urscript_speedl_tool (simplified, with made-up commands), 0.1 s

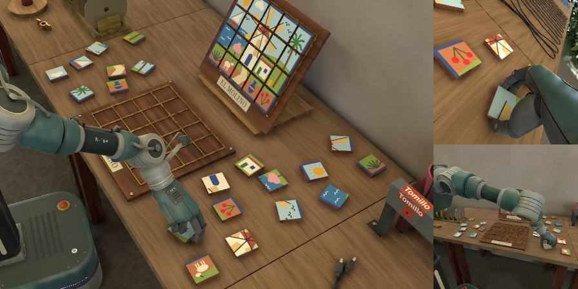R -66 1014 735, 1 100 0, 72 0 -69, 53, tips 15 13 124, 24 80 125, 6 81 125, -10 40 60, -21 40 54. Base. Camera 1848, 0 71 71, 100 -1 0

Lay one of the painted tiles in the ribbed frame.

speedl(in_tool([0.000, 0.000, -0.093, 0.00, 0.00, 0.00]), a=5)
rq_move(154)
set_thumb([0.000, 0.000, 0.000])
set_index([0.000, 0.000, 0.000])
set_middle([0.000, 0.000, 0.000])
set_ring([0.001, 0.004, -0.013])
set_little([-0.001, 0.005, -0.010])
set_base([0.000, 0.000, 0.00])
